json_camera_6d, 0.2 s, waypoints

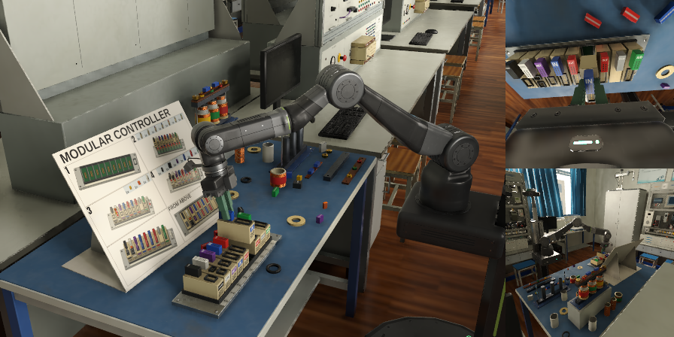R -69 124 1521, 23 92 30, 42 -38 83, 15. Base. Camera 886, -1 -91 -41
{"arm": {"position": [-0.069, 0.124, 1.521], "rotation": [-0.879, 0.066, 0.471, 0.416, -0.377, 0.828], "gripper": 0.015}, "base": [0.000, 0.000, 0.000]}

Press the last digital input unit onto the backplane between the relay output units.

{"arm": {"position": [-0.069, 0.151, 1.533], "rotation": [-0.879, 0.065, 0.472, 0.416, -0.376, 0.828], "gripper": 0.000}, "base": [0.000, 0.000, 0.000]}
